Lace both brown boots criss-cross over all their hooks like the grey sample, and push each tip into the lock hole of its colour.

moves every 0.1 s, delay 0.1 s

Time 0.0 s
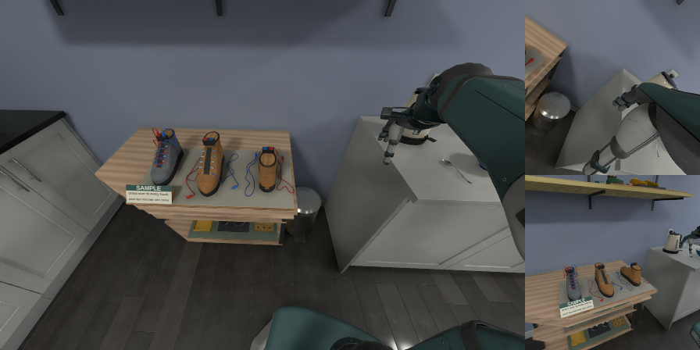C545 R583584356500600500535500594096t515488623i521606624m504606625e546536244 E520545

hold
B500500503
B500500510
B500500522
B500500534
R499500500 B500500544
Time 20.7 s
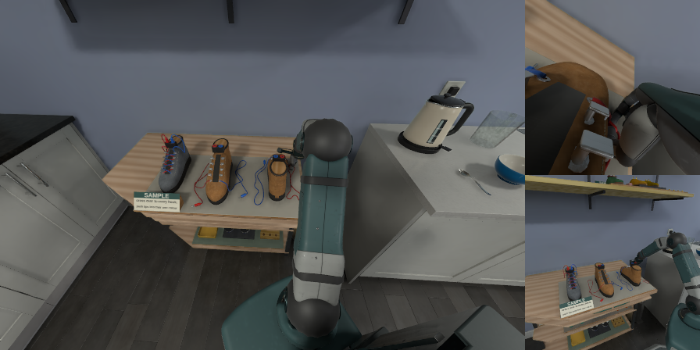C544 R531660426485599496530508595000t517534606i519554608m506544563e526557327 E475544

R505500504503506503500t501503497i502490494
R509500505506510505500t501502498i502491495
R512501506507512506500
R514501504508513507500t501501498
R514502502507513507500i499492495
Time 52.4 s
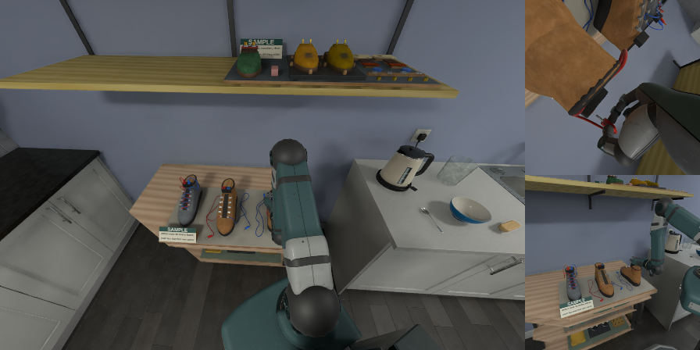C544 R514673395551501586414500551001t520534607i521554609m507545563e511581346 E475544

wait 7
R501501500499500500500
R501502499498500501500
R501503499
R500504500
R500507500
R500508500
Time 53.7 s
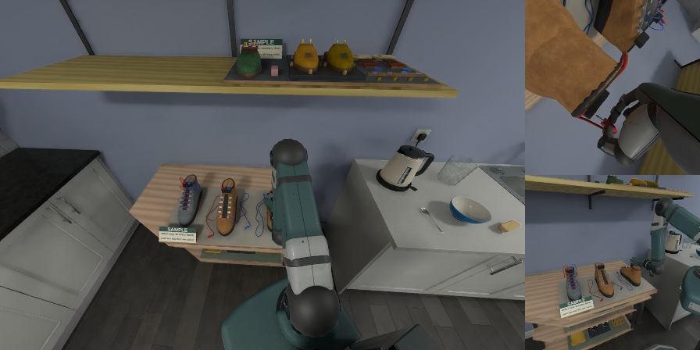C544 R514675395551502586414500551001t520534607i521554609m507545563e511581346 E475544

R500505500
R500502500
hold
hold
hold
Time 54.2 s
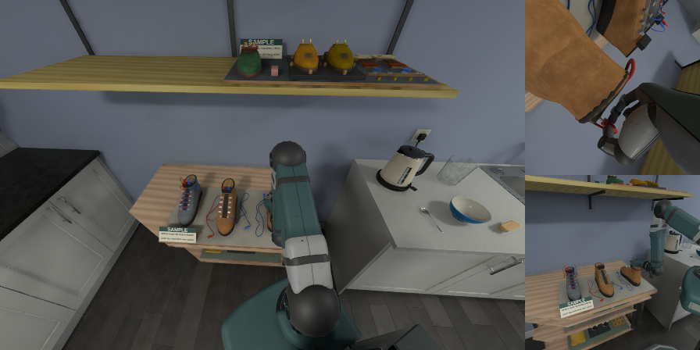C544 R514677395551503586414500551001t520534607i521554609m507545563e511583347 E475544

hold
hold
hold
R501502500498500505500
R501505500496501509500t501508496
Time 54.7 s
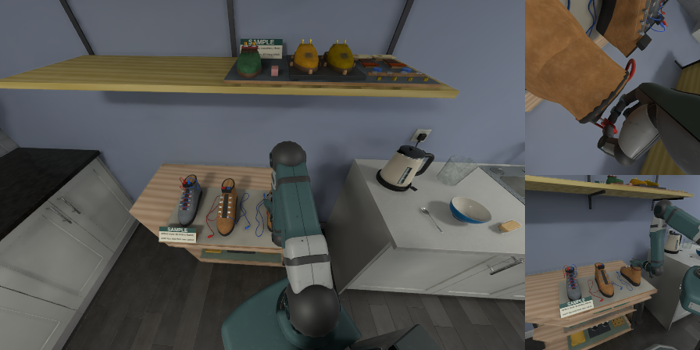C544 R514677395551503586414500551001t520534607i521554609m507545563e511583347 E475544

R501507500497501507500t501509495i500490493
R501508500t502511494i501488492
R501508500t502513493i501486491
R501508499t503514492i501485489
R501507499t504516491i504484489
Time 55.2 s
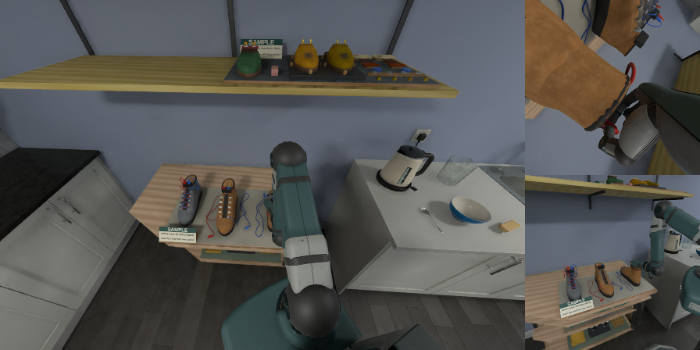C544 R515680395551510585415494552000t518534607i519554609m507545563e512584348 E475544

R501507500t504517490i504482487
R501507499
Rt502517490
R502506499499500500500
hold
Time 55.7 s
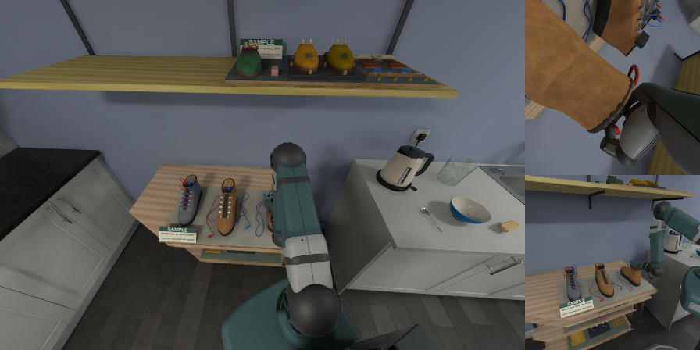C544 R515680395551510585415494552000t517535606i519555609m507545563e512585349 E475544

hold
R500501500
R499498500
R499497500
R499497500
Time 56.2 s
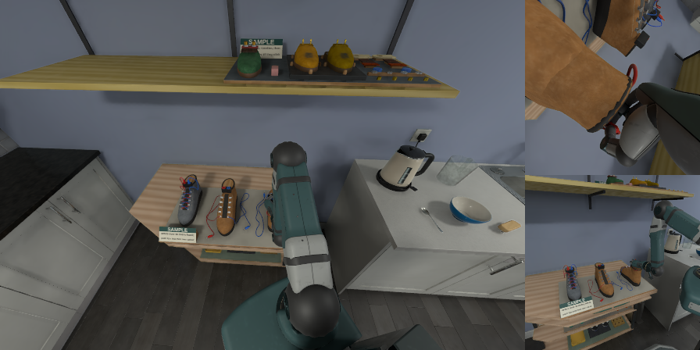C544 R515680395551511585415494552000t517535606i519554609m507545563e512584348 E475544

hold
hold
R500499500
R500500500
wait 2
Rt501509495i502490494
Rt501500500i500499500
